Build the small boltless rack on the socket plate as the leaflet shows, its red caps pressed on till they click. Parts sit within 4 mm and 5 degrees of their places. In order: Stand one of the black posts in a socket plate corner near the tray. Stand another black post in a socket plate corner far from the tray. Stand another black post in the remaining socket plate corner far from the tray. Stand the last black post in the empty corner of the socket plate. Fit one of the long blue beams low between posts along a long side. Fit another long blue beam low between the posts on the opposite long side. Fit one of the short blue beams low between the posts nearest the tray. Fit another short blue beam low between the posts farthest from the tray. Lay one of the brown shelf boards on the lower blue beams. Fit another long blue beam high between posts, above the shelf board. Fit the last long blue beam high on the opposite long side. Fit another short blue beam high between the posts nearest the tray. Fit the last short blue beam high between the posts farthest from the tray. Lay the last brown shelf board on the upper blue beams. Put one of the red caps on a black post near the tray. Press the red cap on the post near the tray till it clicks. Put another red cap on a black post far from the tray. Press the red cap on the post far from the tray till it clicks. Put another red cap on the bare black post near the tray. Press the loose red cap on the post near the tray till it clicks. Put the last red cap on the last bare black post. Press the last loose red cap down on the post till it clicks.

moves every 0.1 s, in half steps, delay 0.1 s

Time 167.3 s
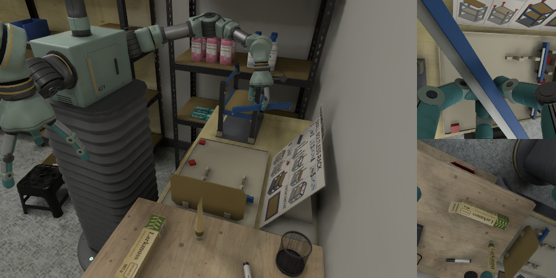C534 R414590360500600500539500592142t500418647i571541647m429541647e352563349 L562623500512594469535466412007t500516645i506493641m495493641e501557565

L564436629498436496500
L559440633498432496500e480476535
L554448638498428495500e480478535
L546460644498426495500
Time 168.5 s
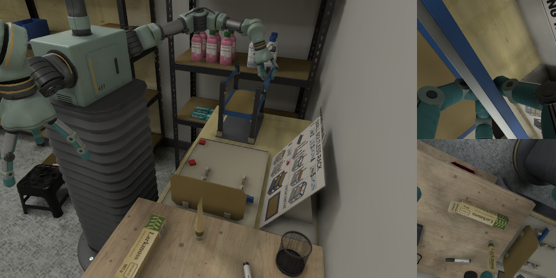C534 R414590361500600500539500592142t500418647i571541647m429541647e352563349 L577620560537592487587461470007t500516645i506493641m495493641e489560590

hold
hold
hold
hold
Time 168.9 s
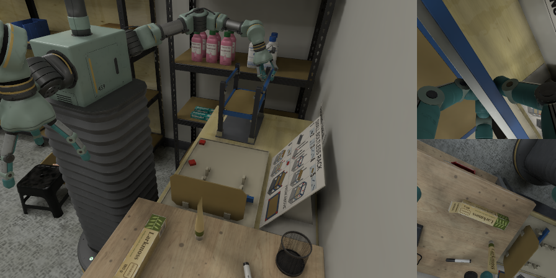C534 R414590360500600500539500592142t500418647i571541647m429541647e352563349 L577620559537592488587461469007t500516645i506493641m495493641e489559590

L496498500
hold
hold
hold
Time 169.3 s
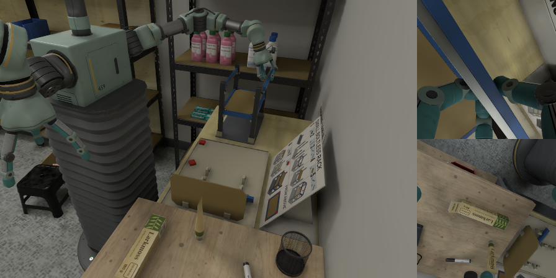C534 R414590361500600500539500592142t500418647i571541647m429541647e352563349 L577620559537592488587461469007t500516645i506493641m495493641e489559590

L493500499500498500500
L490504498502496499500
L484506498502490499500
L481504502500486500500
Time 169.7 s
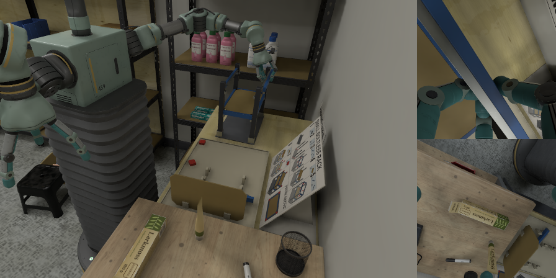C534 R414590360500600500539500592142t500418647i571541647m429541647e352563349 L576621559537592489588462471007t500516645i506493641m495493641e488560591

L481500506500486500500
L484498509500490500500
L489498509
L491498510500502500500
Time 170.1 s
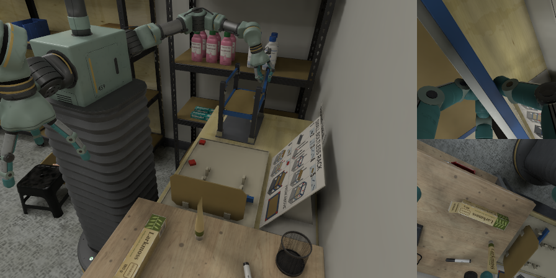C534 R414590360500600500539500592142t500418647i571541647m429541647e352563349 L574622560538592492589461477007t500516645i506493641m494493641e486560593

L490498511500508500500
L484498509500512500500
L484498507500512500500
L486498502
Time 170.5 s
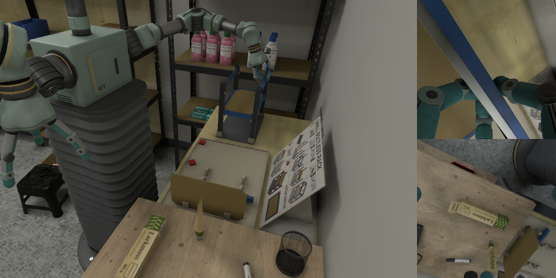C534 R414590360500600500539500592142t500418647i571541647m429541647e352563349 L572622562537592490588462472007t500516645i506493641m494493641e485560595

L489500500500504500500
L493504499500502500500
L496508500
L497510499
